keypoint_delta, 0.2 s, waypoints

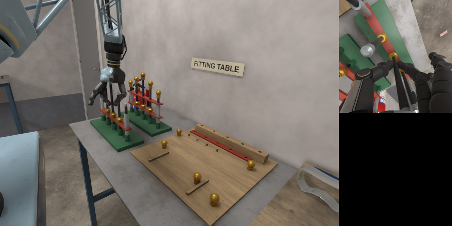R -279 289 880, -11 99 -1, -98 -11 -14, 6, tips 0 -17 175, 30 95 176, 0 13 178, -30 105 172. Camera 466, 1 36 93, 100 -4 0

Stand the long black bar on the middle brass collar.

R502502500500500500492498498t500500500i500501499m500500500r500502499
